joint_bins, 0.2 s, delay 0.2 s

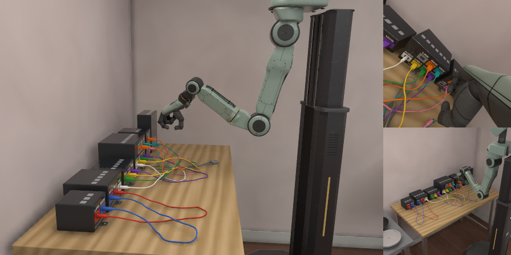R joints 12 7 119 -16 -88 -4, 563 -161 181, -7 -26 -96, 95 -31 2, 14, tips 22 32 129, 23 78 131, 8 52 89, -14 48 80. Torso joints 723. Base. Camera 535 1437 525, -4 -98 -20, -100 4 1

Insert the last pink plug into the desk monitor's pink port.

134 123 125 123 127 174 19 128 129 127 128 126 127 128 128 128 128 128 127 128 128 128 128
